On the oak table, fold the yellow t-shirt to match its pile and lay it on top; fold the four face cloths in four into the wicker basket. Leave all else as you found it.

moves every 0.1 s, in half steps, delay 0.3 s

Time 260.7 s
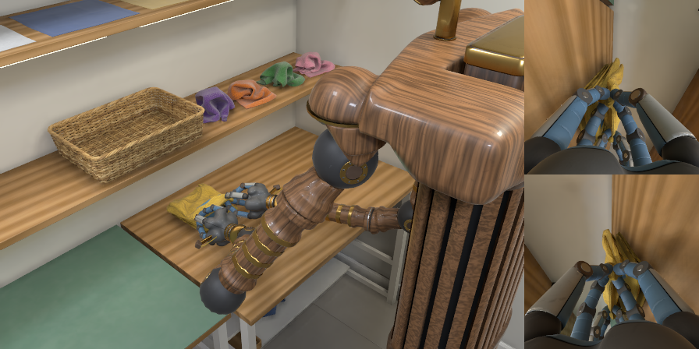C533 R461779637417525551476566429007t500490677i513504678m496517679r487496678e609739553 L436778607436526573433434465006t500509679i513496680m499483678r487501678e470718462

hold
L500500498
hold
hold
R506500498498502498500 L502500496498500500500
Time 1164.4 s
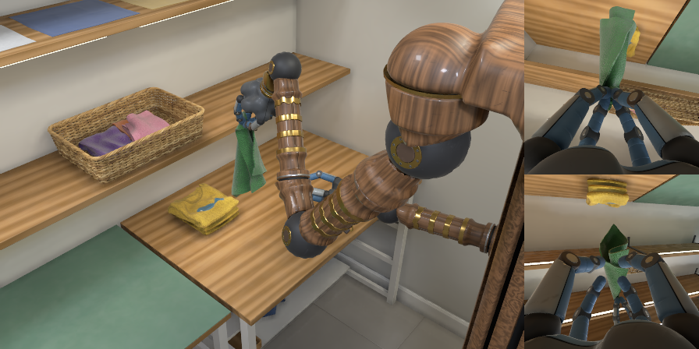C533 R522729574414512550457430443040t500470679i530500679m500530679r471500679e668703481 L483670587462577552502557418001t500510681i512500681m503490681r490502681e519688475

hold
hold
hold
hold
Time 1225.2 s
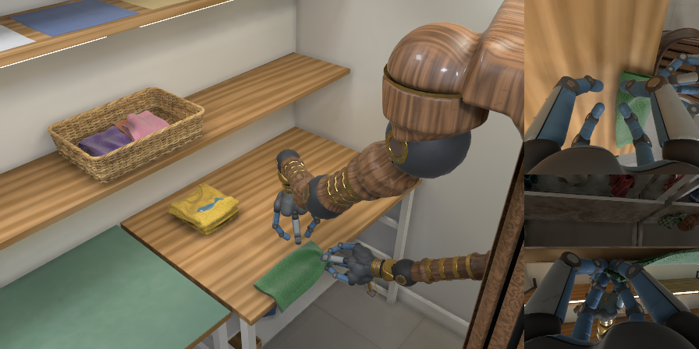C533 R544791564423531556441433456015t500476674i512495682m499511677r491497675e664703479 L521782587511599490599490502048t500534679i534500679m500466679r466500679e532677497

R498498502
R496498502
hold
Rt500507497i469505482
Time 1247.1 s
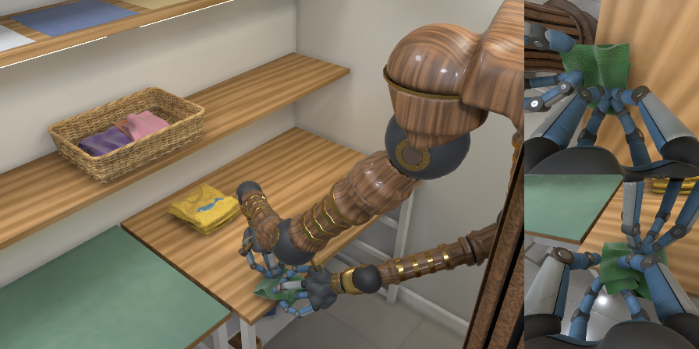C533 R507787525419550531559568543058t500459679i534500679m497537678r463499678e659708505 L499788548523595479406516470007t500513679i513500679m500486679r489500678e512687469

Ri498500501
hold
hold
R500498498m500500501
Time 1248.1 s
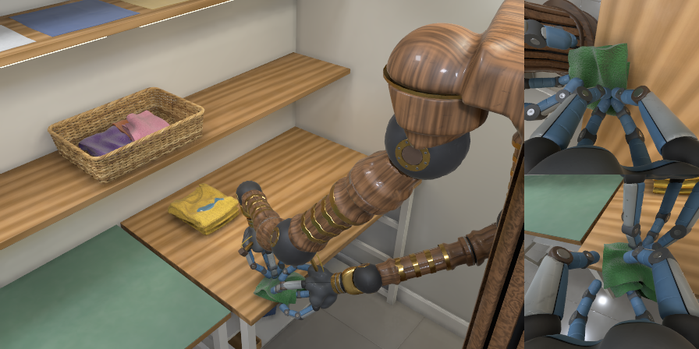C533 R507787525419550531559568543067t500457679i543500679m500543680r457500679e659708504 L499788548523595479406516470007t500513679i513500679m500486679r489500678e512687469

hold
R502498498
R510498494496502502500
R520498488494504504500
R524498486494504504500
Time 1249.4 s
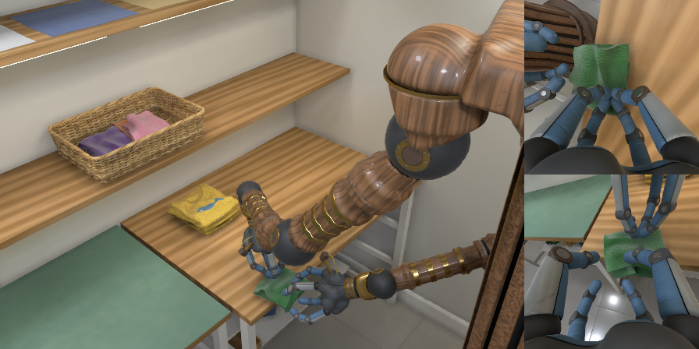C533 R516786519418548532557577530066t500457679i543500679m500543679r457500679e668706500 L499788548523595479406516470007t500513679i513500679m500486679r489500678e512687469

R516504492484514508500
R510504496490508506500
R504502498
hold
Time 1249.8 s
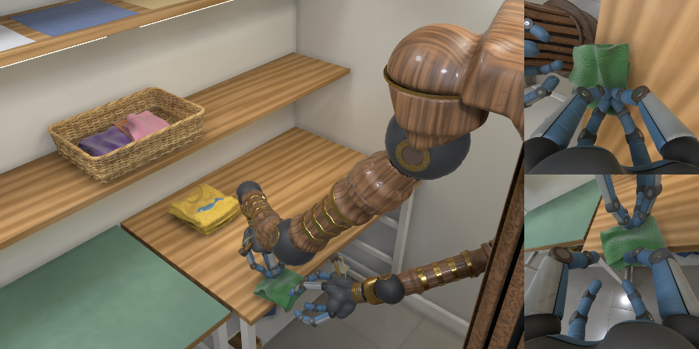C533 R521787517418547533553583514066t500457679i543500679m500543679r457500679e671705497 L499788548523595479406516470007t500513679i513500679m500486679r489500678e512687469

R500500498500500500500
hold
R502498500
R502500500498502502500t500498500i502500500m500502500r498500500
R502502500494504504500
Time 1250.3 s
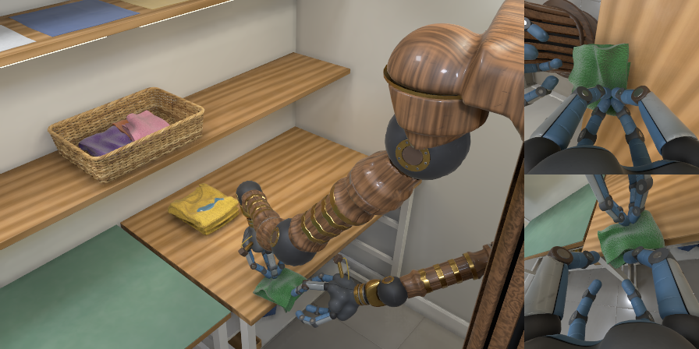C533 R522788517418546533552585508066t500457679i543500679m500543679r457500679e671705496 L499788548523595479406516470007t500513679i513500679m500486679r489500678e512687469

R502504500490508504500 L500500500
R504504502486510506500 L498500500
R502504502486512508500 L498498502
R502506502484514510500 L498498502r500501500
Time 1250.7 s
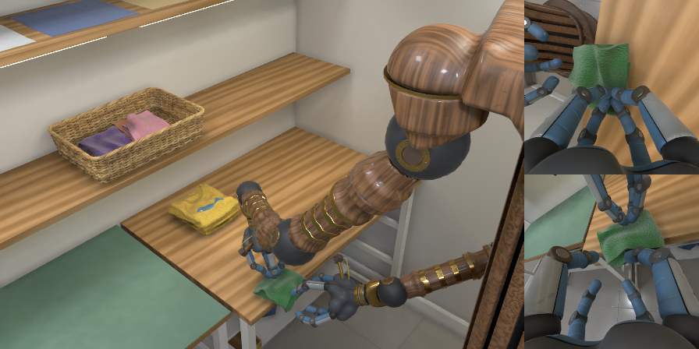C533 R522788517418546534550586505069t500455679i544500679m500544679r456500679e671705496 L499788548523595479406516470007t500513679i513500679m500486679r489500678e512687469

R504506502482514510500 L498500502
R504508502482514510500 L498500502
R504508502480516512500 L496498502
R504508504480516514500 L496500502
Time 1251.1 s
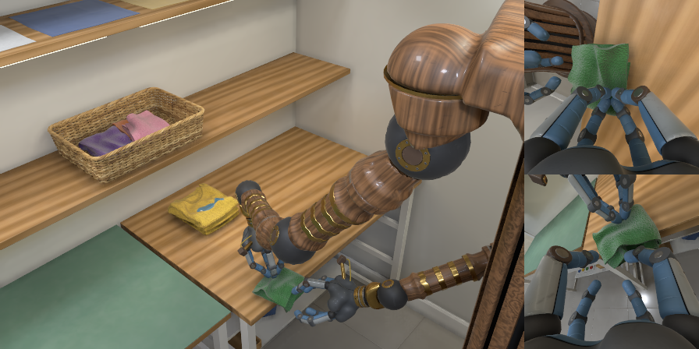C533 R522789518418545536545589491070t500455679i544500679m500545679r455500679e670706496 L498788549523595479406516470007t500513679i513500679m501486679r489499678e511687470

R504508506480516514500 L498500502
R504508506478518512500 L498500502
R506508504476518512500 L498500502
R508510504478516514500 L498500502
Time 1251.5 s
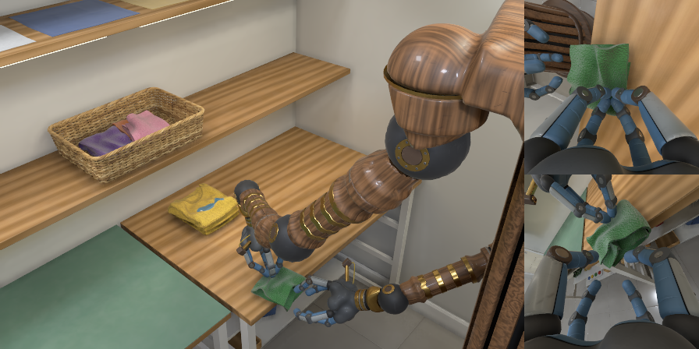C533 R523791519419543539535590473070t500455679i544500679m500545679r455500679e669706497 L497788550523595479406516470007t500513679i513500679m501486679r489499678e511686471

R508510506480516516500 L498498502
R508510508480516516500 L496498502
R508508508480516514500 L496500502
R506508506480514514500 L498500502
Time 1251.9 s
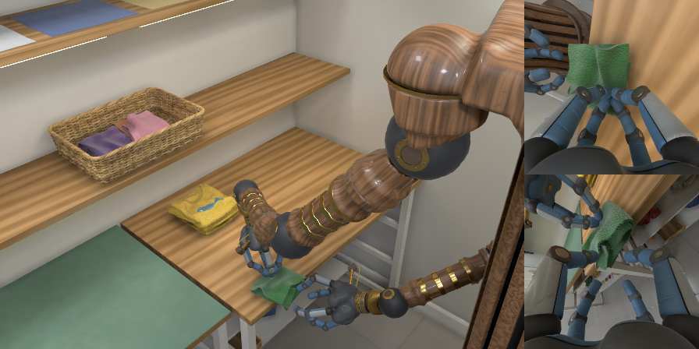C533 R524793520420542542521586454070t500455679i544500679m500545679r455500679e667706498 L496788550523595479406516471007t500513679i513500679m501486679r489499678e511685472

R506508506482514514500 L498498502
R508506506484514514500 L498500502
R508508506484512512500 L498500502
R506506506486510512500 L498498502
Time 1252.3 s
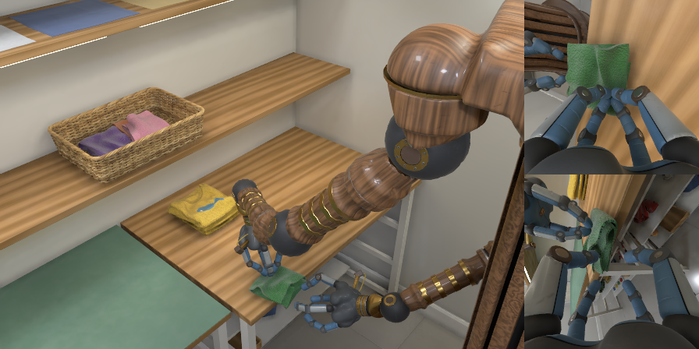C533 R525795522420539545504579439070t500455679i544500679m500545679r455500679e666707500 L495788551523595479406516470007t500513679i513500679m501486679r489499678e510684473

R506506506488510510500
R506506504490508508500 L500500500
R504502502492506508500 L500500500
hold
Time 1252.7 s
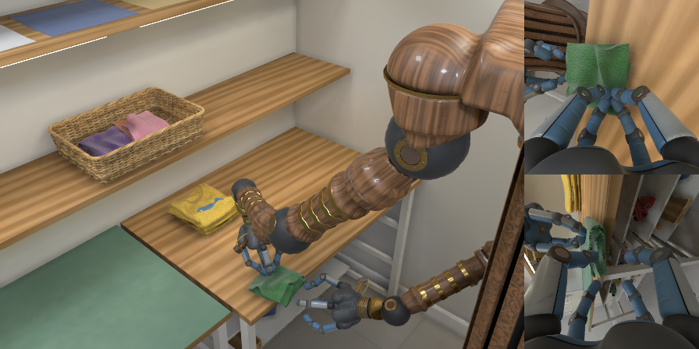C533 R527797524420537548491571430070t500455679i544500679m500545679r455500679e664707501 L495788552523595479406516470007t500513679i513500679m501486679r489499678e510683474

hold
hold
R496496502t500496500i505500500m500505500r495500500
R492492506t500495500
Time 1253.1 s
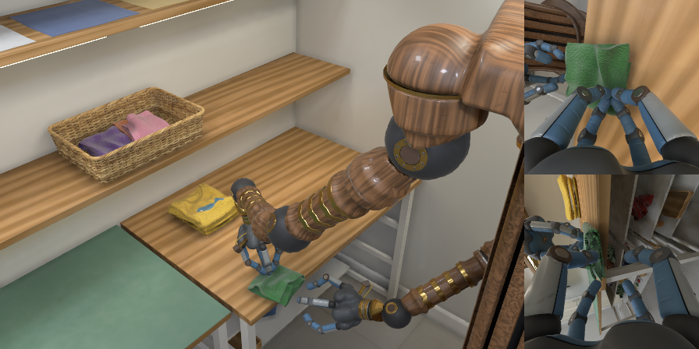C533 R527798524421536550484566427070t500455679i544500679m500545679r455500679e663707502 L494788552523595479406516471007t500513679i513500679m501486679r489500678e510683475

R490488508
R488486508
R486486510
R484488510
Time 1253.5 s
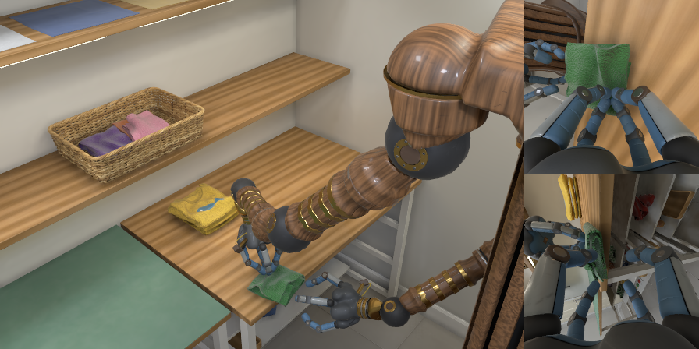C533 R526797525421536550484566427078t500451679i548500679m500549679r451500679e663707502 L494788552523595479406516470007t500513679i513500679m501486679r489500678e510683475

R482490512
R480492512
R480494512
R482496512
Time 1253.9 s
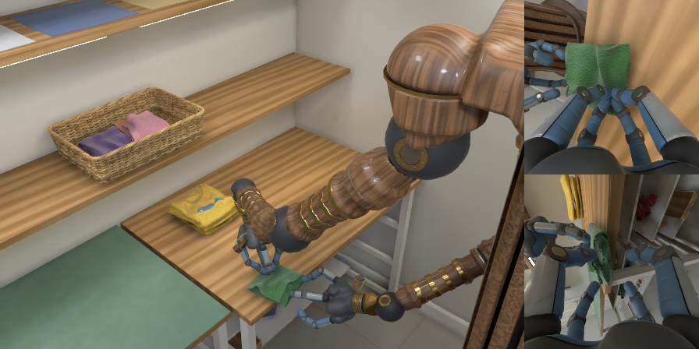C533 R523794528421536550484566427080t500450679i549500679m500550679r450500679e662708502 L494788552523595479406516470007t500513679i513500679m501486679r489500678e510683475

R482498512
R484498510
R486500508
R488500506
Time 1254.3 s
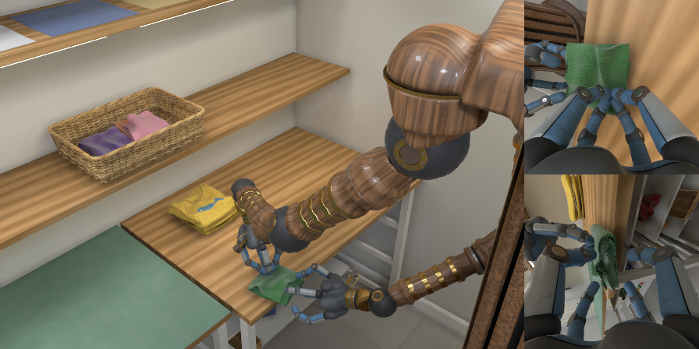C533 R518793531421536550484566427080t500450679i549500679m500550679r450500679e659708502 L494788552523595479406516471007t500513679i513500679m501486679r489500678e510683475

hold
hold
hold
hold
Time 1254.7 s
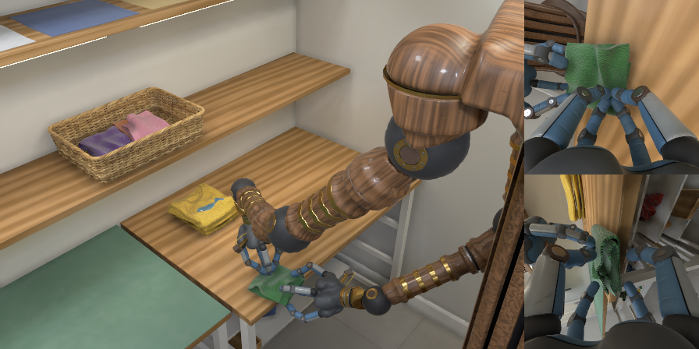C533 R515793533421536550484566427080t500450679i549500679m500550679r450500679e656708503 L494788552523595479406516470007t500513679i513500679m501486679r489500678e510683475

R500496500t500504500i496500500m500497500r503500500
R500492500t500510500i491500500m500492500r508500500
R502492500t500513500i487500500m500488500r512500500
R502492498t500513500i487500500m500488500r512500500
R500490498t500511500i488500500m500488500r512500500
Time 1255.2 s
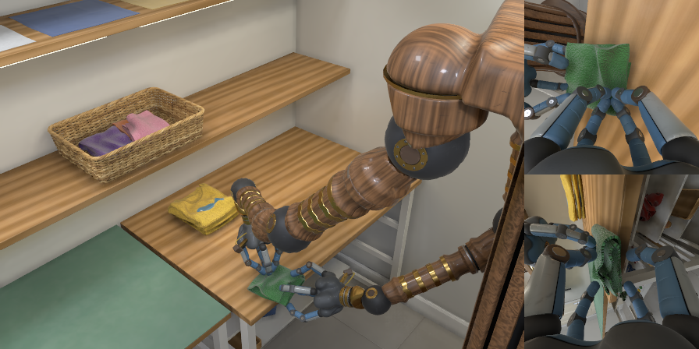C533 R515793533421536550484566427077t500452679i548500679m500548679r452500679e656708503 L494788552523595479406516470007t500513679i513500679m501486679r489500678e510683475

R500490500i494500500m500495500r506500500
R502492500i495500500m500495500r506500500
R502490498t500506497i491500496m500492497r508500497
R502490498t500516493i477500489m500478490r522500490
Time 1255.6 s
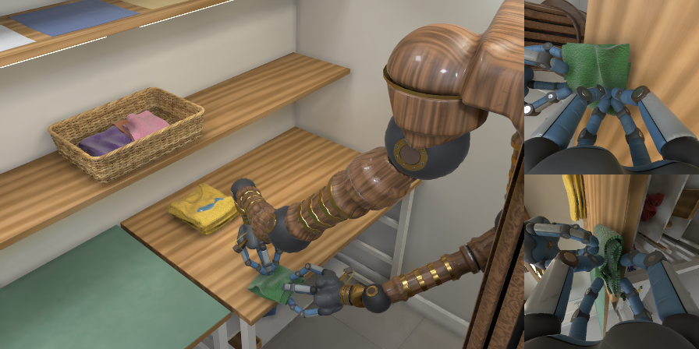C533 R515791533421536550484566427047t500468679i533500680m500535679r465500679e657708503 L494788552523595479406516470007t500513679i513500679m501486679r489500678e510683475

R502492500t500519491i474500486m500475487r525500487
R502492500t500509496i486500494m500487494r513500494
R502492498t500502499i497499499m499497499r501501500
R502492498t500499501i500499501m499501501r497501502
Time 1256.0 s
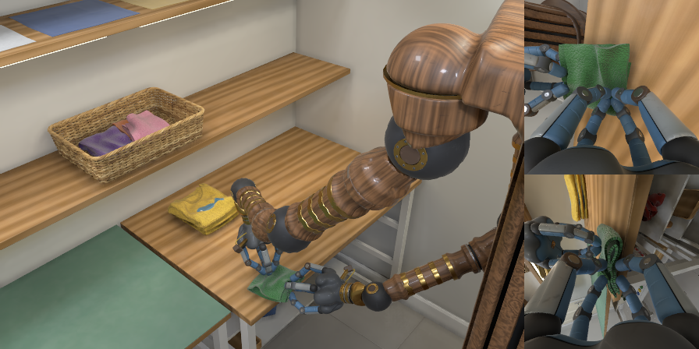C533 R515789533421536549484566427022t500479675i518500674m500521674r480500674e658708502 L494788552523595479406516470007t500513679i513500679m501486679r489500678e510683475

R500492500t500498502i502499502m499503502r495501503
R498494502i504499502m499504502r495501503
R496496504t500499501i504499502m499503502r495501502
R490496506t500499501i503499502m500503502r496500502
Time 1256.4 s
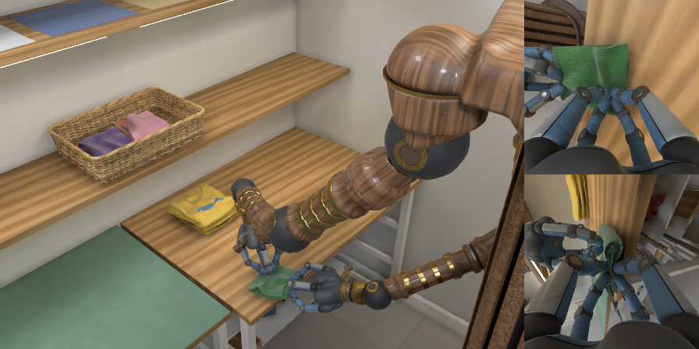C533 R515788533421536549484566427022t500479676i518501674m501521674r481499674e659708502 L494788552523595479406516470007t500513679i513500679m501486679r489500678e510683475

R488498506i503500502
R488500508m500502501r498500501
R490500508t500499500m500502501r499500501
R492498504r499500501
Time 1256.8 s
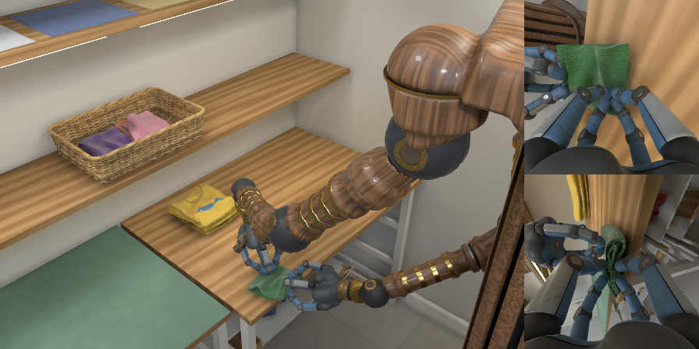C533 R513787534421536550484566427028t500477678i522500677m500524677r476500677e658708502 L494788552523595479406516470007t500513679i513500679m501486679r489500678e510683475

Rr499500501
Ri502499501
hold
hold
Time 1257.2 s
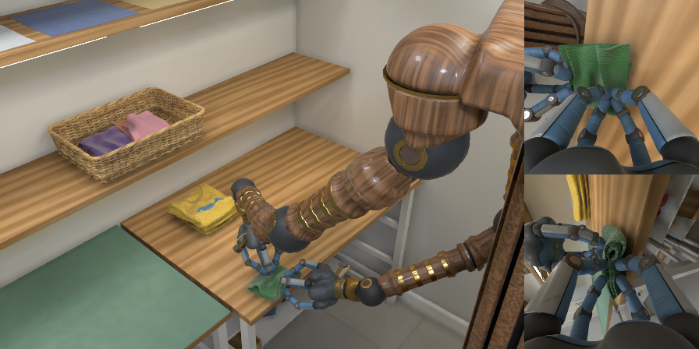C533 R511787535421536550484566427030t500476678i523501677m500526678r474500678e656708503 L494788552523595479406516471007t500513679i513500679m501486679r489500678e510683475

R502496500t500498501i503500501m500503501r498500500
Rt500490501i511500501m500510501r491500500
R500496500t500482501i519500501m500517501r483500501
R500496500t500481500i519500501m500517501r483500501
R500494500i516500501
R500496500i508500500
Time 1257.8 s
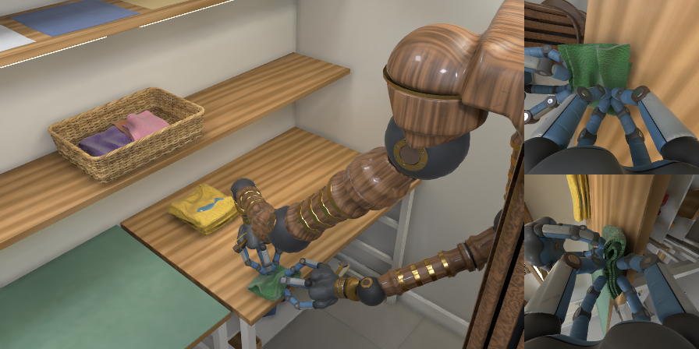C533 R511787535421536550484566427041t500470679i529500678m500531678r469500678e656708503 L494788552523595479406516471007t500513679i513500679m501486679r489500678e510683475

R500496500i507500500
hold
R502496500i506501501
R502496500
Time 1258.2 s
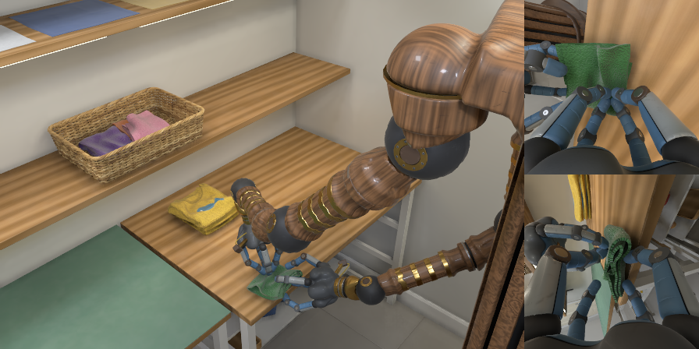C533 R511786536421536550484566427071t500454679i543500678m500545679r455500679e657708503 L494788552523595479406516471007t500513679i513500679m501486679r489500678e510683475

R500496500
R500496500
R500496500
R500496500i502500501
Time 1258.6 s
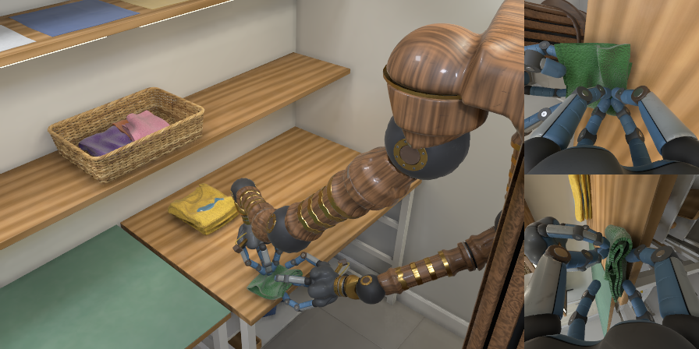C533 R511785536421536550484566427072t500454679i547500678m500545679r455500679e657708503 L494788552523595479406516471007t500513679i513500679m501486679r489500678e510683475

Ri501500501
Ri500500501
Ri498500500
hold
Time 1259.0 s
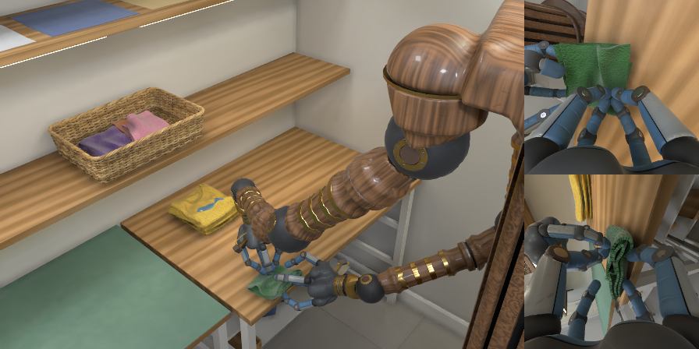C533 R510785536421536550484566427072t500454679i549500679m500545679r455500679e657708503 L494788552523595479406516471007t500513679i513500679m501486679r489500678e510683475

Rt500497500i501500499m500503499r497500499
R506498496t500492500i507500499m500509499r491500499
R512496492t500492500m500509500r491500500 L502500496
R514496490 L504500494
R516498488 L506500494
R516500488 L506500496
R518502488 L506498496
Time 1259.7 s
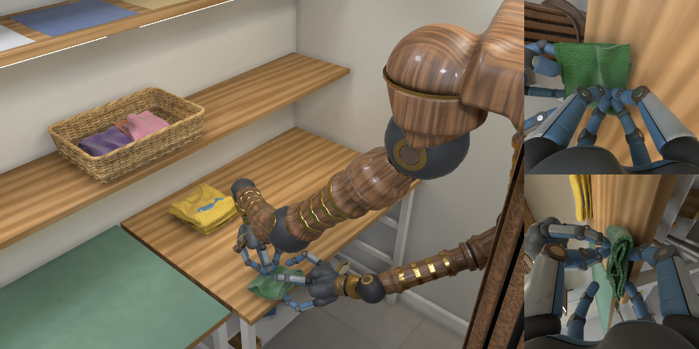C533 R512784535421536550484566427085t500447679i552500679m500552678r448500679e658708502 L494788552523595479406516471007t500513679i513500679m501486679r489500678e510683475

R518504488 L506498494
R518510488 L506500494
R518514490 L506500494
R516518492 L506500494
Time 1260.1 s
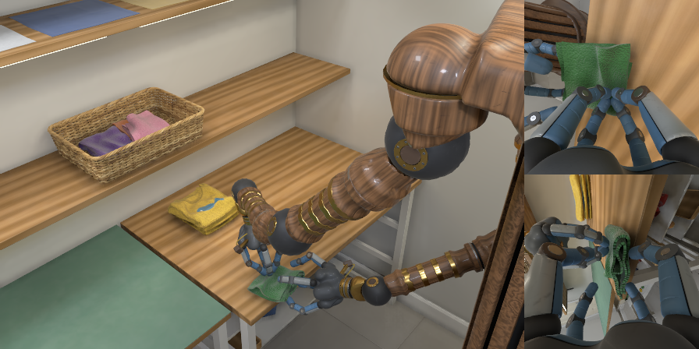C533 R515785533421536550484566427089t500446679i555500679m500554679r446500679e661708501 L495788551523595479406516471007t500513679i513500679m501486679r489500678e510684473

R512522492 L506500494
R510522492 L506500494
R508522494 L508500494
R508520496498502498500 L508500494
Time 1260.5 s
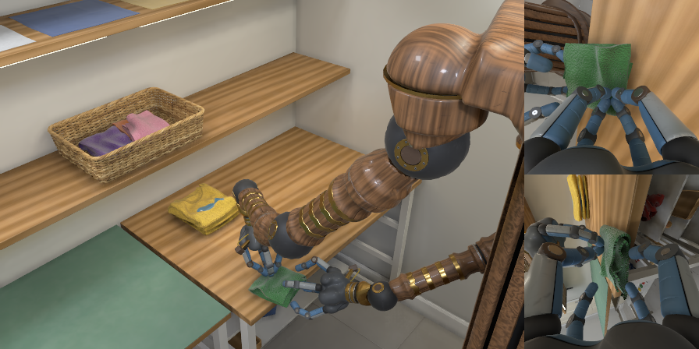C533 R519788531421536550484566427089t500446679i555500679m500554679r446500679e663707501 L496788550523595479406516471007t500513679i513500679m501486679r489500678e511685472

R504518498498502496500 L506500494
R502516498498502496500 L506498494
R502514496498502496500
R502512496498504496500 L504500496
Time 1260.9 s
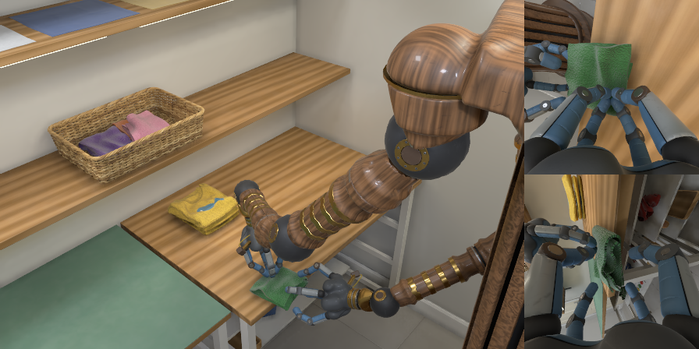C533 R520793530421536550484566426089t500446679i555500679m500554679r446500679e661708502 L497788550523595479406516470007t500513679i513500679m501486679r489500678e511686470

R500510498498504496500 L504500496
R500508500 L504500496
R502504498498500498500
R502502498
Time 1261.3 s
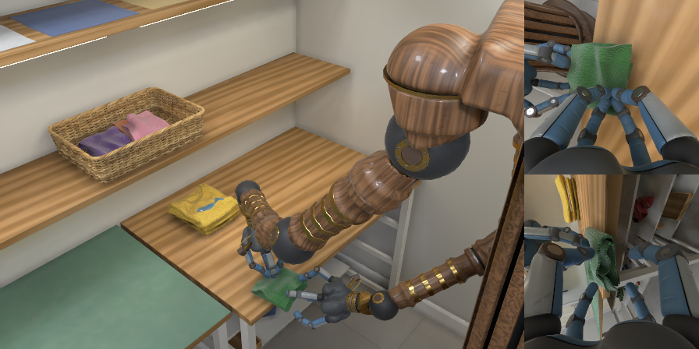C533 R521796529423539551484565426089t500446679i555500679m500554679r446500679e659708502 L498788549523595479406516470007t500513679i513500679m501486679r489500678e512687469

hold
hold
hold
R498496500500502502500t500495500i505500500m500505500r495500500
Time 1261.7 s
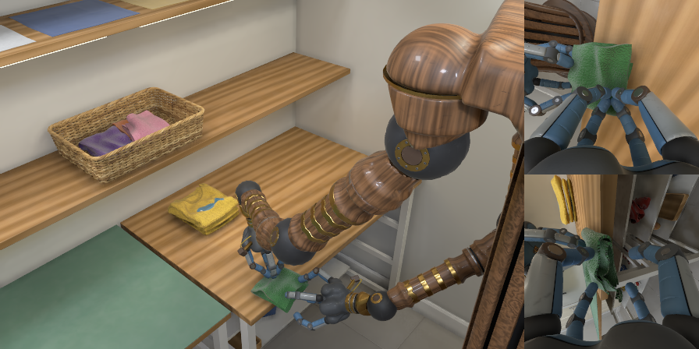C533 R520798529424541551484564425089t500446679i555500679m500554679r446500679e658708502 L498788549523595479406516471007t500513679i513500679m501486679r489500678e512687469

R496494502500504502500t500489500i511500500m500511500r489500500
R496494502502506500500
R494494504502506500500r493500500
R492494506500506502500
R490494506500506502500t500499500
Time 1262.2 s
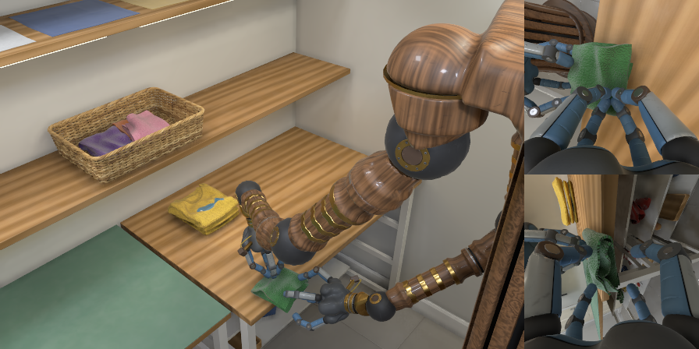C533 R520797530425540553483564425103t500438679i561500679m500561679r439500679e657708502 L498788549523595479406516471007t500513679i513500679m501486679r489500678e512687469

R490496506502506502500
R488496508502506502500
R486496510
R486498510500504500500
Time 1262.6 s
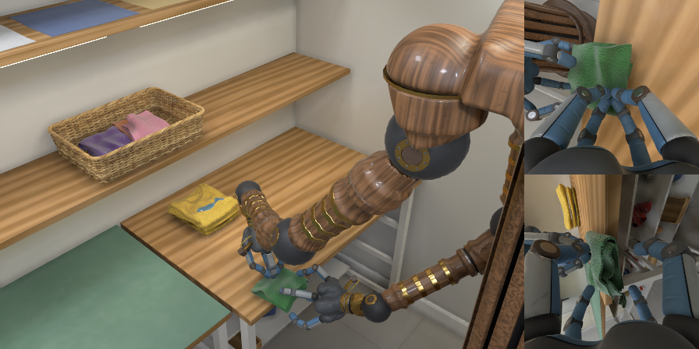C533 R518796531427539556479565427111t500435679i565500678m500565679r435500679e654709503 L498788549523595479406516471007t500513679i513500679m501486679r489500678e512687469

R488500510500506500500
R488500510
R490500508502502500500
R492498506
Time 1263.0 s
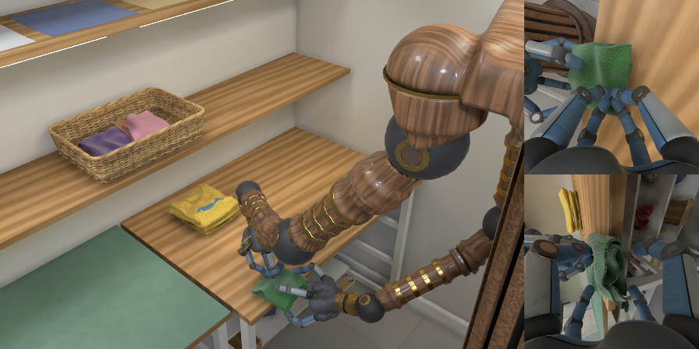C533 R515796533429538559475565428111t500434679i565500678m500565679r435500679e650709504 L498788549523595479406516471007t500513679i513500679m501486679r489500678e512687469

R496498502
hold
hold
hold
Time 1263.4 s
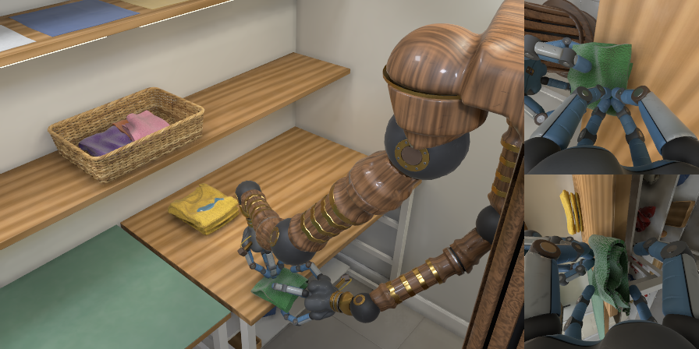C533 R512796535430538561474566429111t500434679i565500678m500565679r435500679e646709505 L498788549523595479406516471007t500513679i513500679m501486679r489500678e512687469

hold
R500500500t500497500i503500500m500503500r497500500
R500502500t500492500i509500500m500509500r491500500
R500504500t500487500i513500500m500513500r487500500
R502504500t500490500
R500502500
R500502500
